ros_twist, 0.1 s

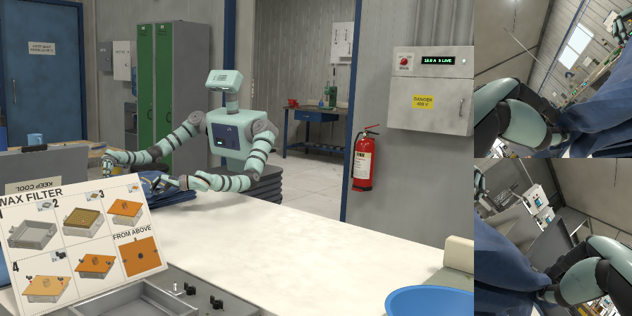R 739 -143 894, 50 55 -68, 46 49 74, 1, tips 13 29 106, 19 42 106, 5 43 106. L 727 177 890, 50 -53 -68, -47 50 -73, 0, tips 13 -30 105, 18 -43 106, 1 -41 106. Base. Camera 1838 1620 1386, -73 -66 -19, -67 74 3

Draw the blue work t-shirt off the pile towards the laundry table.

right_twist: {linear: {x: -0.001, y: 0.004, z: 0.019}, angular: {x: -0.04, y: 0.02, z: 0.00}}
right_gripper: {position: 0.000}
right_thumb: {thumb_x: 0.000, thumb_y: 0.000, thumb_z: 0.000}
right_index: {index_x: 0.000, index_y: 0.000, index_z: 0.000}
right_middle: {middle_x: 0.000, middle_y: 0.000, middle_z: 0.000}
left_twist: {linear: {x: 0.001, y: -0.002, z: 0.020}, angular: {x: 0.02, y: 0.04, z: 0.00}}
left_gripper: {position: 0.000}
left_thumb: {thumb_x: 0.000, thumb_y: 0.000, thumb_z: 0.000}
left_index: {index_x: 0.000, index_y: 0.000, index_z: 0.000}
left_middle: {middle_x: 0.000, middle_y: 0.000, middle_z: 0.000}
cmd_vel: {linear: {x: 0.000, y: 0.000}, angular: {z: 0.00}}
